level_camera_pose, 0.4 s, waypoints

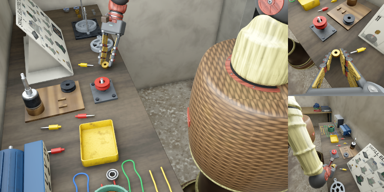R -166 662 961, -22 82 -53, -92 0 38, 29. Camera 699, 0 67 74, 100 1 0
R458665490478582447408500538029

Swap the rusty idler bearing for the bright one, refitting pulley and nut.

R458667491478582447408500538020
